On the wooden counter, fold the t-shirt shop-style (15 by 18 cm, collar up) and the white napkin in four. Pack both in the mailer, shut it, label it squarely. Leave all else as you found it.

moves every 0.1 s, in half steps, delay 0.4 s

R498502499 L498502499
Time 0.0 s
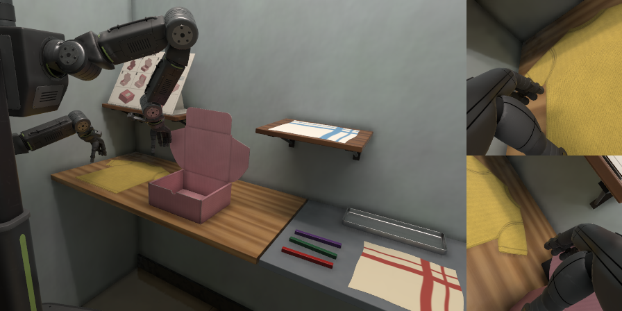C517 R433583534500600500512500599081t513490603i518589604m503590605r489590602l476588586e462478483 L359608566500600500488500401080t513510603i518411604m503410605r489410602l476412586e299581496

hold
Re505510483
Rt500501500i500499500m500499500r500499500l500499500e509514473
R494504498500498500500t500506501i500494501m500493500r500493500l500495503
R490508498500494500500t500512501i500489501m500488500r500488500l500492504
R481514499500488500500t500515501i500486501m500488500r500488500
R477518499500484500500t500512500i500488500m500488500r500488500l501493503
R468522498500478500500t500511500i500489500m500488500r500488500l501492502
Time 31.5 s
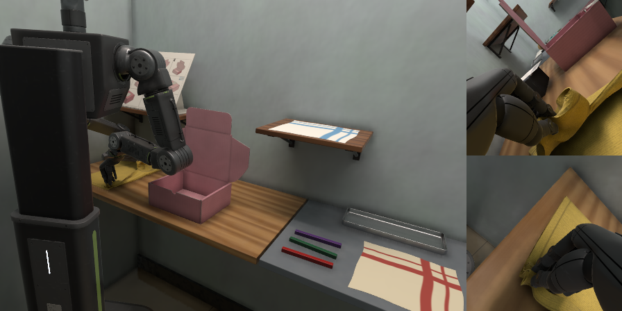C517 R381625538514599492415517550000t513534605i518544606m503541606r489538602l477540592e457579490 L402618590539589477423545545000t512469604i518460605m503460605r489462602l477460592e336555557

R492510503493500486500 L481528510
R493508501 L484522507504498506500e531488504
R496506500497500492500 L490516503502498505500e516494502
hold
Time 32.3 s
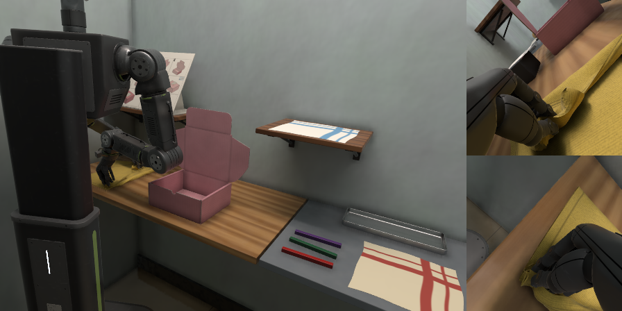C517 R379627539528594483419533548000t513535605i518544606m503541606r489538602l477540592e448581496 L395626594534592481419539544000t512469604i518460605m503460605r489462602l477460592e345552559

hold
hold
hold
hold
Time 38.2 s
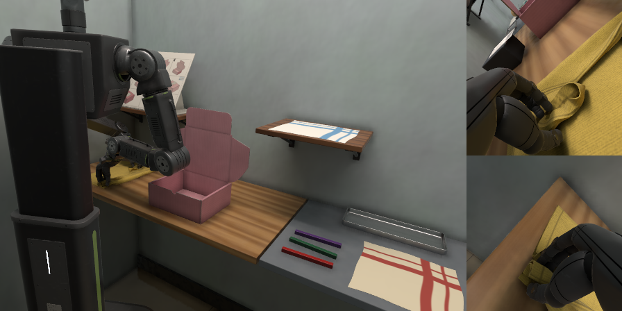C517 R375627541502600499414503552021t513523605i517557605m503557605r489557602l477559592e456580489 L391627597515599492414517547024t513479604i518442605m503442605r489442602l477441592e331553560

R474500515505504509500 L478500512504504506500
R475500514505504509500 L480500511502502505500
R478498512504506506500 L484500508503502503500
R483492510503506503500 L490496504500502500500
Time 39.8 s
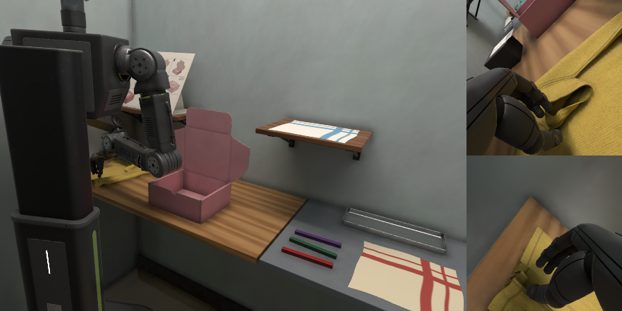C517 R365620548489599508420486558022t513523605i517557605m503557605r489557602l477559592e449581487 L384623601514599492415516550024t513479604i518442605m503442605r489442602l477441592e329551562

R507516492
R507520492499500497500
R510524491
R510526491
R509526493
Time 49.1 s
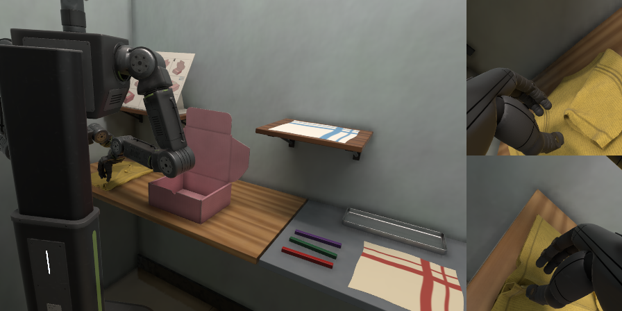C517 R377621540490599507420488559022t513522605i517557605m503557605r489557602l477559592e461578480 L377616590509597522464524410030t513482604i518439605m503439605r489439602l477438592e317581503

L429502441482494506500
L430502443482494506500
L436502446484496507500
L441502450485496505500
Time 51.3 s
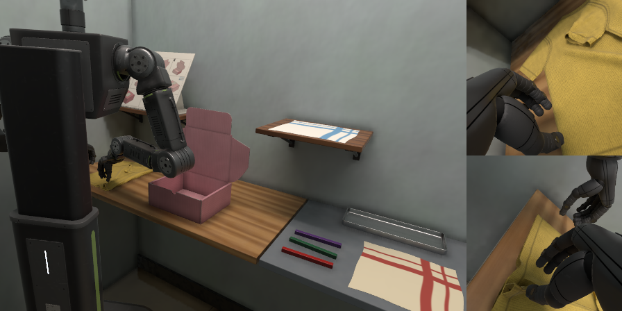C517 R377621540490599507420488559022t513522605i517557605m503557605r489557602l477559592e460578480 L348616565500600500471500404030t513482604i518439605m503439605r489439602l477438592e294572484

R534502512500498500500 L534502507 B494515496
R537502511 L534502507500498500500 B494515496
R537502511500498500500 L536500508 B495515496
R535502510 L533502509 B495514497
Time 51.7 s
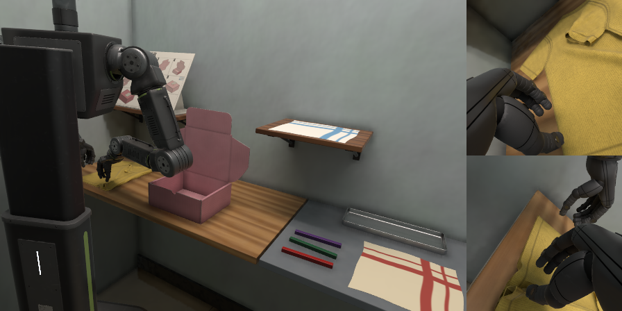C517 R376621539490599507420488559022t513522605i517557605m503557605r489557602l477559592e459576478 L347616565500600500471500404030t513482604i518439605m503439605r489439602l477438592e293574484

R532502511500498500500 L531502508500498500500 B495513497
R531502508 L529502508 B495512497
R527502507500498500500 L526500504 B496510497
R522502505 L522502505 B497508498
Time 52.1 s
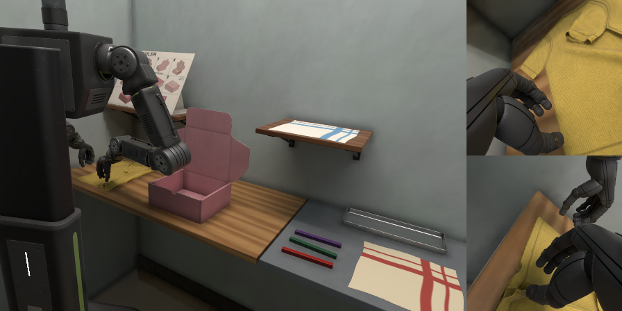C517 R376621539490599507420488559022t513522605i517557605m503557605r489557602l477559592e457574477 L346616565500600500471500404030t513482604i518439605m503439605r489439602l477438592e291576485

R517502505 L516502504 B498506499
L511502505 B498504499
hold
hold
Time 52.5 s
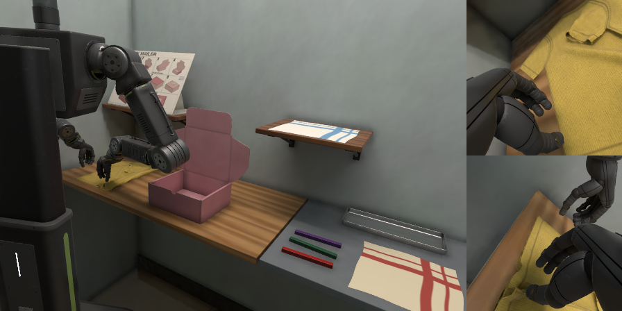C517 R376621539490599507420488559022t513522605i517557605m503557605r489557602l477559592e457572477 L347616565500600500471500404030t513482604i518439605m503439605r489439602l477438592e291578486

hold
hold
hold
hold
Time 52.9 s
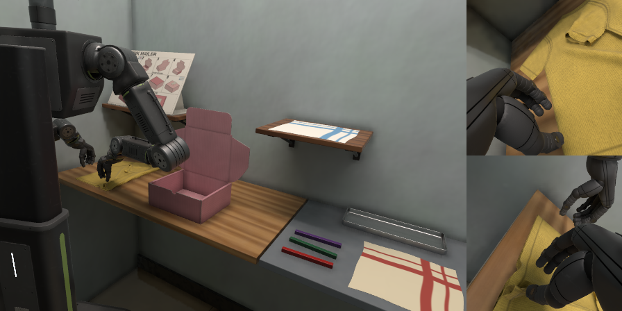C517 R377621539490599507420488559022t513522605i517557605m503557605r489557602l477559592e457571476 L347616565500600500471500404030t513482604i518439605m503439605r489439602l477438592e291579487

R501498509500504500500t500496500i500504500m500505501r500505500l500505500
R501494518499508497500t500493500i500507500m500507501r500507500l500507500
R502490531499512497500m500506500
R500486541497516497500
R500486552497518497500
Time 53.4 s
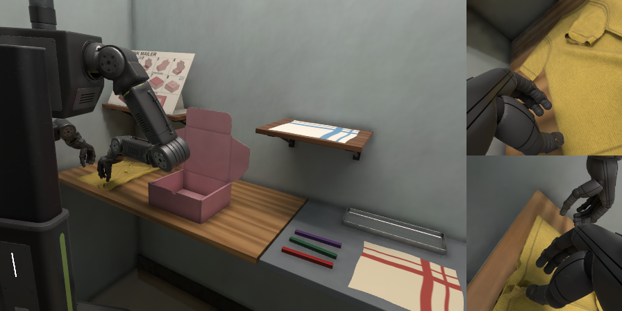C517 R377621539490599507420488559022t513522605i517557605m503557605r489557602l477559592e457571476 L347616565500600500471500404030t513482604i518439605m503439605r489439602l477438592e291579487

R499484560497520497500
R500484565497520497500
R496486568497518497500
R494488567499516497500
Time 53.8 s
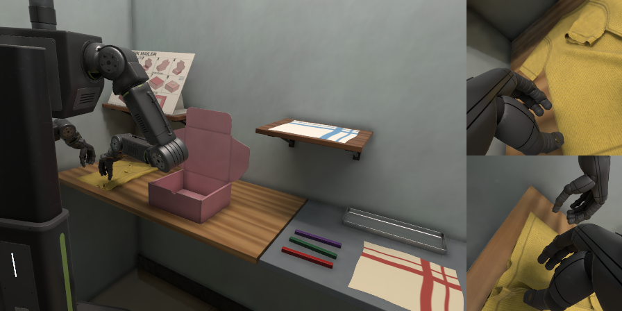C517 R377619543492599507423489563036t512515605i517564605m503563605r489564603l477565592e455572478 L347616565500600500471500404030t513482604i518439605m503439605r489439602l477438592e291579487

R492492566499512497500
R491496565
R487500564
R480504565
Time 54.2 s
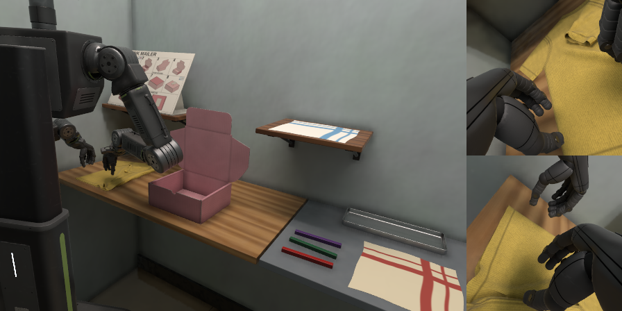C517 R377617553494600505430492571036t512515605i517564605m503564605r489564603l477565592e450575483 L347616565500600500471500404030t513482604i518439605m503439605r489439602l477438592e291579487

R475506566
R470510568500498500500
R468510569
R465512570
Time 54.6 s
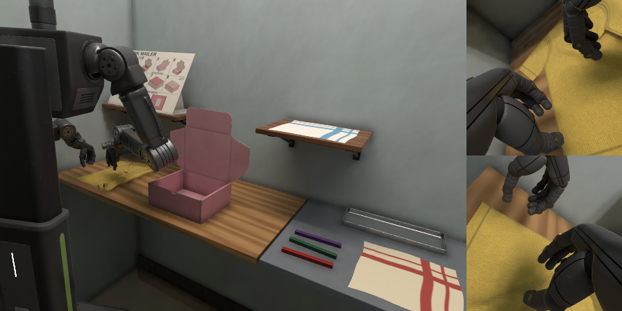C517 R376616563495600505434493574036t512515605i517564605m503564605r489564603l477565592e445576490 L347616565500600500471500404030t513482604i518439605m503439605r489439602l477438592e291579487

R462514571502498501500
R463514569502498501500
R464514567503496499500
R468514563
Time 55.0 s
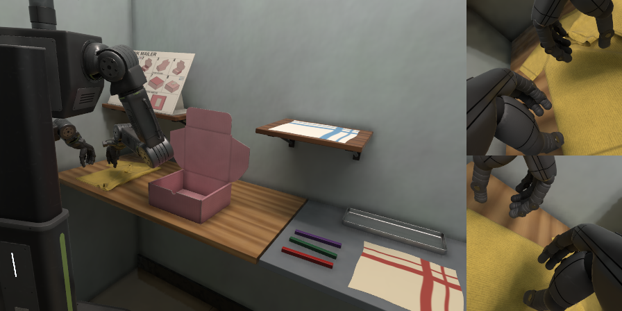C517 R372617574495600504433494574036t512515605i517564605m503564605r489564603l477565592e439577499 L347616565500600500471500404030t513482604i518439605m503439605r489439602l477438592e291579487

R473514560500496500500
R476514559500494500500
R480514559500492500500
R480514559501488498500
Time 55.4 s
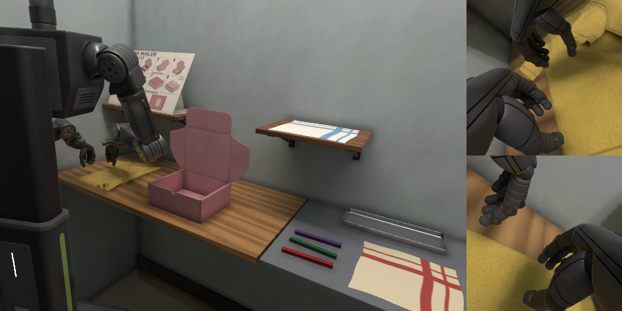C517 R366619585495600505432493573036t512515605i517564605m503564605r489564603l477565592e432575509 L347616566500600500471500404030t513482604i518439605m503439605r489439602l477438592e291579487

R483516558501484498500
R485516559499482497500
R486516555499480497500
R486516550499480497500
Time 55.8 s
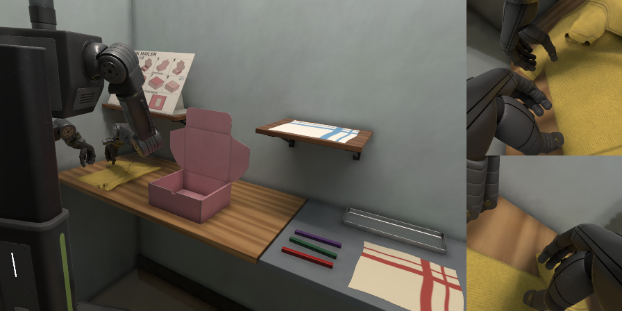C517 R362621594495600504430494571036t512515605i517564605m503564605r489564603l477565592e426572518 L347616566500600500471500404030t513482604i518439605m503439605r489439602l477438592e291579487

R489516543499482497500e456448560
R491516533499484497500e462452551
R496516524e468458541
R498516514500494500500e476472527
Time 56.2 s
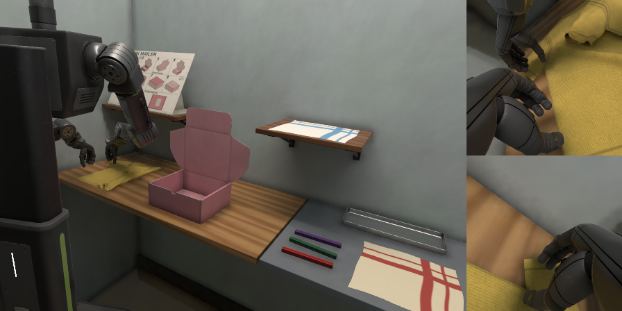C517 R360623603496600503424495565036t512515605i517564605m503564605r489564603l477565592e420566528 L347616566500600500471500404030t513482604i518439605m503439605r489439602l477438592e291579487

R500516506
R501516503
R500516500
R501514498e491492507
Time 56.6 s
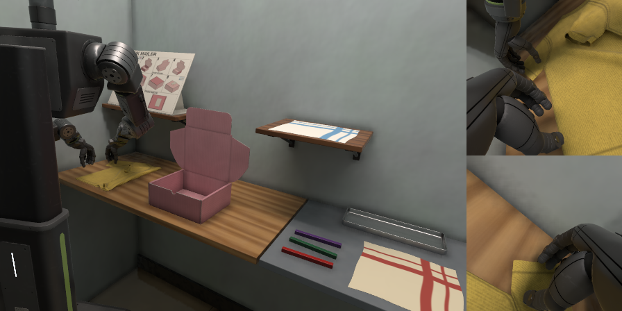C517 R358626609497600502418497557036t512515605i517564605m503564605r489564603l477565592e413559536 L347616566500600500471500404030t513482604i518439605m503439605r489439602l477438592e291579487

R501512498e495492507
hold
hold
Rt500501500
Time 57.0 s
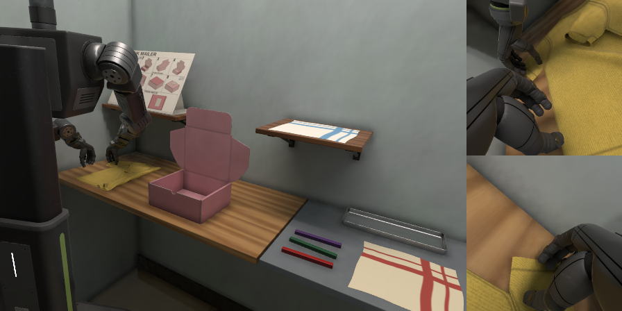C517 R358628610497600502417496556036t512515605i517564605m503564605r489564603l477565592e411557538 L347616566500600500471500404030t513482604i518439605m503439605r489439602l477438592e291579487

hold
hold
R503508497t500506500i500495500m500495500r500494500l500495500
R504508495
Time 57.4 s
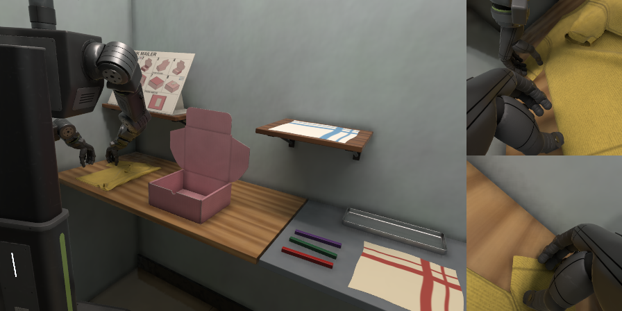C517 R358629610497600502417496556036t513515605i517564605m503564605r489564603l477565592e410555539 L347616565500600500471500404030t513482604i518439605m503439605r489439602l477438592e291579487

R507508494i500495500m500495500r500494500l500495500
R507508494500500500500t500505500i500495500m500495500r500494500l500495500e514500502
R507508494t500505500i500495500m500495500r500494500l500495500e516498502
R507508494t500505500i500495500m500495500r500494500l500495500e516498504
R507508494t500506500i500495500m500495500r500494500l500495500e516500502
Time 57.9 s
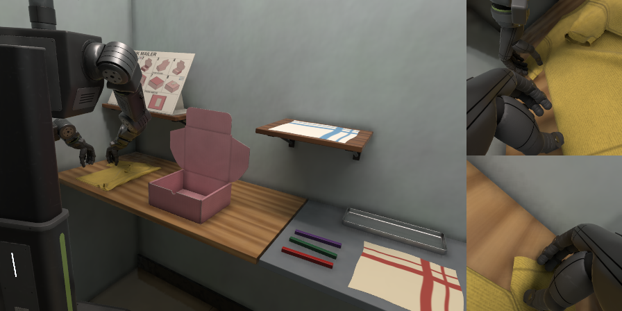C517 R358629610497600502418497556031t513516605i517560605m503560605r489560603l477562592e410555539 L347616565500600500471500404030t513482604i518439605m503439605r489439602l477438592e291579487

R507508492500500500500t500506500i500495500m500495500r500494500l500495500e514500502
R507508492t499506500i500495500m500495500r500494499l500495500e514500502
R507508492t500506500i500494500m500495500r501493499l500495500e513500501
R507508494t500507500i500494500m500495500r501494500l500495500e514500502
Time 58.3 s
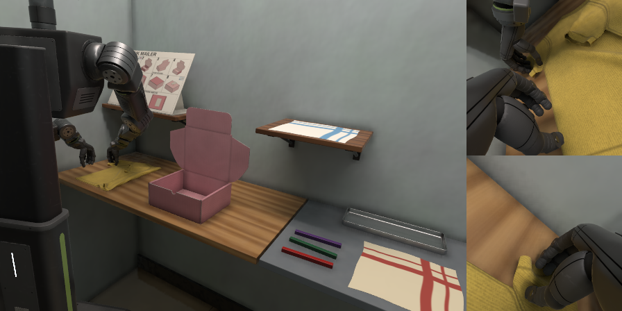C517 R359629610498600502417497556021t513520605i517555605m503554605r489552603l477556592e412555539 L347616565500600500471500404030t513482604i518439605m503439605r489439602l477438592e291579487

R507508494t500502500i500494500m500495500r500495500l501495500e513498501
Rt500500499i500494499m500495500r500495500l501495500
Ri500493498m500495500l500495500
Rm500495500l500495500
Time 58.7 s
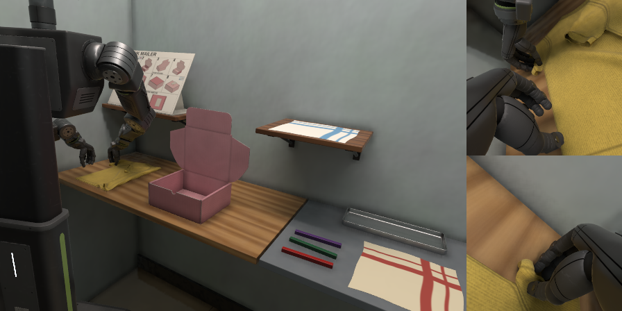C517 R360629609498600502418497556010t513526605i517549606m503548605r489545602l476549592e415555540 L347616565500600500471500404030t513482604i518439605m503439605r489439602l477438592e291579487

Rt500508498m500499499
Rt502525490i499489495m500496497
Rt505538478i498481489m501492494
Rt506541474i497478487m501489493
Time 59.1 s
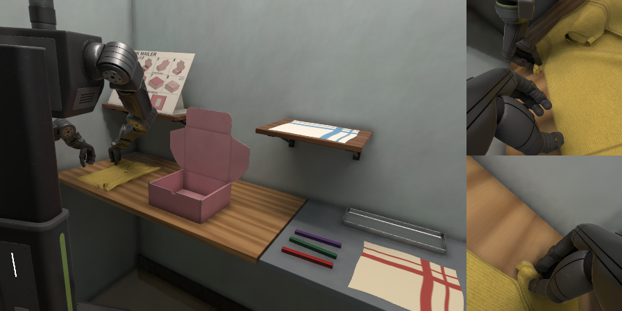C517 R360629609498600502417497556001t513528604i518542605m503542605r490539602l477543592e416554540 L347616565500600500471500404030t513482604i518439605m503439605r489439602l477438592e291579487

hold
R502506496i497476486
Rt507539474m501488494
hold
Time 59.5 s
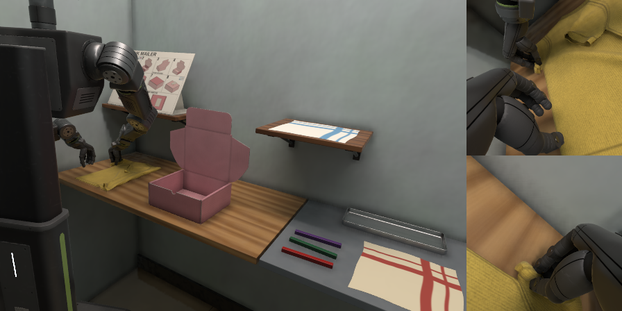C517 R361629609498600502417497556000t513530604i519541605m502541605r490538602l477540592e417554540 L347616565500600500471500404030t513482604i518439605m503439605r489439602l477438592e291579487

hold
R504500495501502503500m501487493 L499498502
R507492494504504506500i497475485 L497496501503498499500
R510482491507506509500t507539473 L496492505505498498500
R513474490508508512500 L494490504507498499500
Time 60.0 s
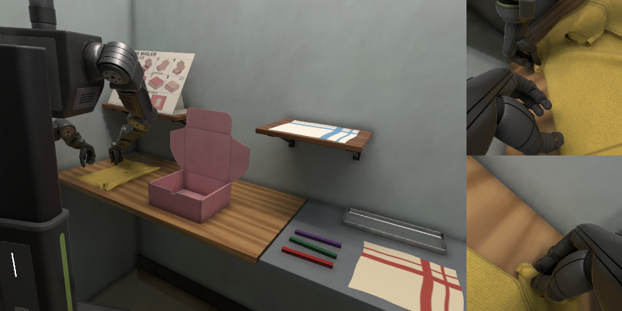C517 R361629609497600502417497556000t513532604i518542605m504541605r490538602l477540592e417554540 L347616565500600500471500404030t513482604i518439605m503439605r489439602l477438592e291579487

R515468489509508515500i496474485 L492486503507498499500
R516468487509510515500 L491484505510498497500
R519468486509510515500t507539473 L491484507510496497500
R519472484510512513500t507540473 L491484507510496497500
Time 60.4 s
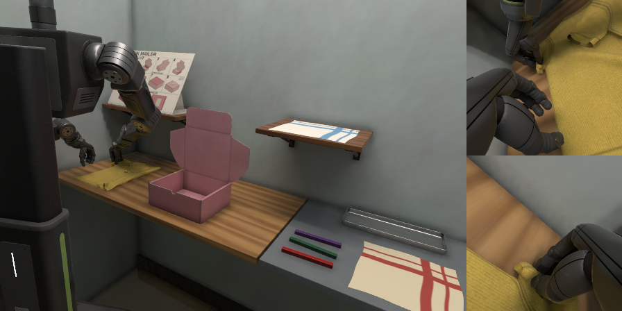C517 R361627608495600504419493558000t513532604i518542606m503540605r490538602l477540592e420555539 L347615566500600501472501404030t513482604i518439605m503439605r489439602l477438592e291579487

R522474483509512510500m502487492 L491484505508496497500
R525474482509512510500 L491484505508498497500
R525478482507512509500 L493486506507498499500
R527480483506514507500 L493490506507498499500
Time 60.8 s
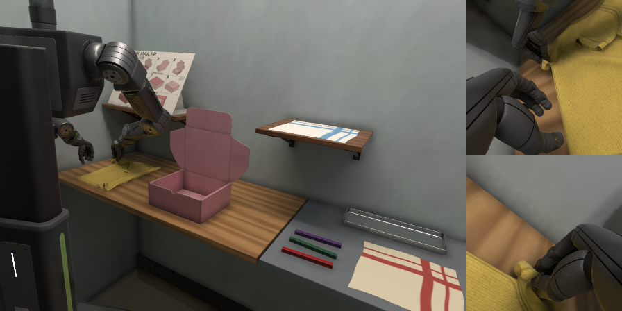C517 R364622607488599510423485561000t513533604i519542605m503540605r490538602l477540592e430557536 L346613567501600506473506404030t513482604i518439605m503439605r489439602l477438592e290578486

R527484481506514507500 L494492504
R529486482505514504500e535514467 L497494501504498500500
R529490482505514504500
R529492482505512504500 L500500500
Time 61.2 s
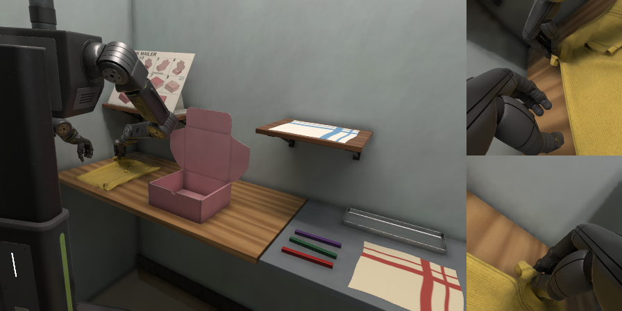C517 R367618605484598515428478566000t513533604i519542606m503540605r490538602l477540592e438559531 L344610569503600510475510404030t513482604i518439605m503439605r489439602l477438592e289578485

R529494482503512503500
R530496480503512503500
R530500480502512501500
R532504481500512500500
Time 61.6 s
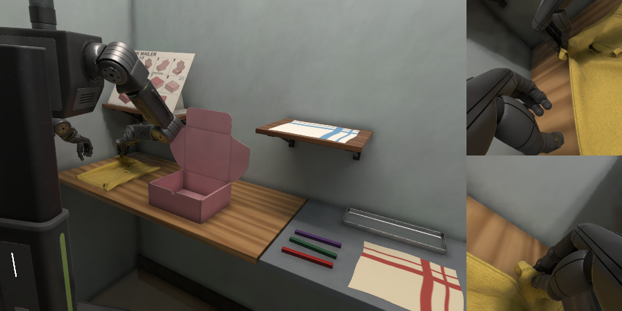C517 R372616602483597519434474570000t513533604i519542606m503540605r490538602l477540592e443561526 L344609569503599512475512404030t513482604i518439605m503439605r489439602l477438592e289578484

R532508481500512500500
R532512481498512499500
R532518481498512499500
R530518480499510497500
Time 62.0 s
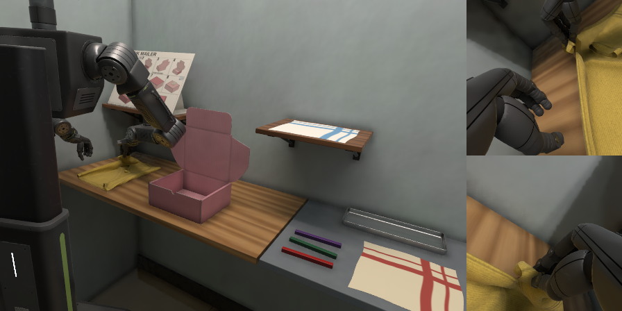C517 R376615600482596521439472574000t513533604i519542606m503540605r490538602l477540592e447564520 L344609569503599512476512404030t513482604i518439605m503439605r489439602l477438592e289578484

R532520481497510497500
R532522481495510496500
R532524481495510496500
R530530480493510495500
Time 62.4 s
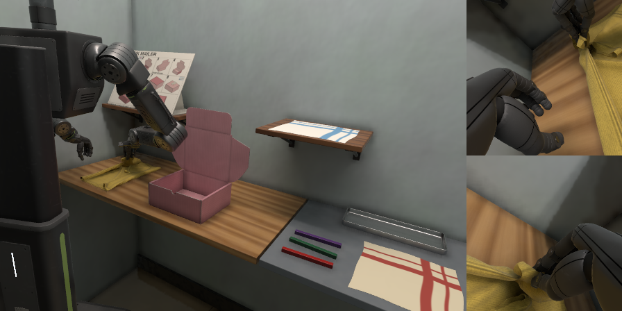C517 R381617597484596521443473578000t513533604i519542606m503540605r490538602l477540592e449566515 L344609569503599512476512404030t513482604i518439605m503439605r489439602l477438592e289578484

R529530482493510495500
R528528484493510495500
R523524486495508496500
R517518490496506498500
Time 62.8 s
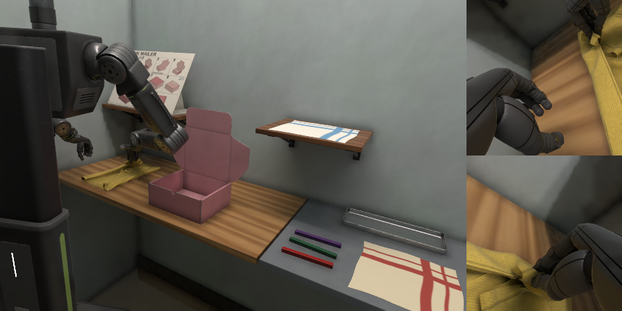C517 R386620594487597520447476581000t513533604i519542606m503540605r490538602l477540592e451567511 L344609569503599512476512404030t513482604i518439605m503439605r489439602l477438592e289578484

hold
R506506496498502499500
hold
R501502498
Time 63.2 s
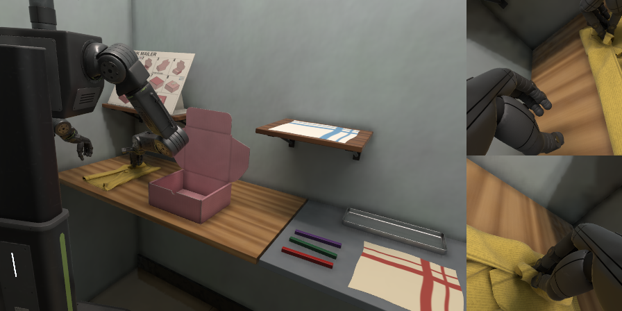C517 R390624591490598517450480584000t513533604i519542606m503540605r490538602l477540592e451568508 L344609569503599512476512404030t513482604i518439605m503439605r489439602l477438592e289578484

hold
hold
Re492506494
Re476520479
R498502499e460532466
